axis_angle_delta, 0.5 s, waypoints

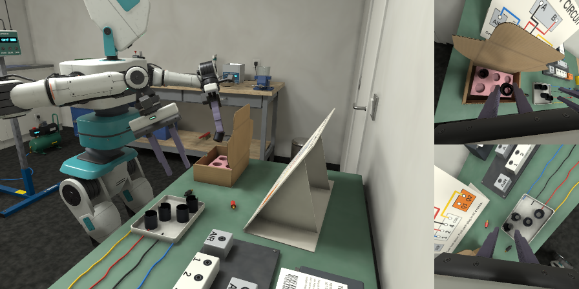R 531 -323 143, 41 4 -91, -82 -44 -38, 43. L 532 1 156, 39 -45 -80, 21 -80 56, 34. Base. Camera 913 -985 479, -35 87 -33, 93 37 0

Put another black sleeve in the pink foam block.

right position: -3.3 -9.7 -6.5; rotation: -0.79 0.43 -0.43 31.0
left position: -0.4 3.9 -4.7; rotation: 0.99 -0.15 -0.08 34.5; gripper: 2.4
base: 0.0 0.0 0.0
